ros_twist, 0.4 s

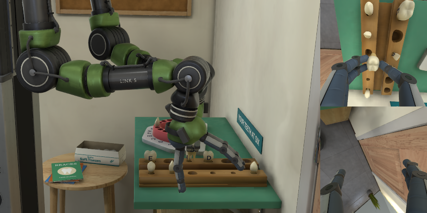R 489 -265 168, 50 -5 -87, 86 -9 50, 126, tips 0 -75 146, 12 74 147, -12 74 147. L 437 62 118, 0 -1 -100, -12 99 -1, 21, tips 0 19 145, 12 -19 146, -12 -19 146. Base. Camera 473 -1195 581, -10 96 -27, 99 11 2

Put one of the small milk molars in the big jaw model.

right_twist: {linear: {x: 0.000, y: 0.001, z: 0.000}, angular: {x: 0.00, y: 0.00, z: 0.00}}
right_gripper: {position: 0.126}
right_thumb: {thumb_x: 0.000, thumb_y: 0.000, thumb_z: 0.000}
right_index: {index_x: 0.000, index_y: 0.000, index_z: 0.000}
right_middle: {middle_x: 0.000, middle_y: 0.000, middle_z: 0.000}
left_twist: {linear: {x: -0.095, y: 0.282, z: 0.025}, angular: {x: 0.00, y: 0.00, z: -0.60}}
left_gripper: {position: 0.006}
left_thumb: {thumb_x: 0.000, thumb_y: 0.000, thumb_z: 0.000}
left_index: {index_x: 0.000, index_y: 0.000, index_z: 0.000}
left_middle: {middle_x: 0.000, middle_y: 0.000, middle_z: 0.000}
cmd_vel: {linear: {x: 0.000, y: 0.000}, angular: {z: 0.000}}
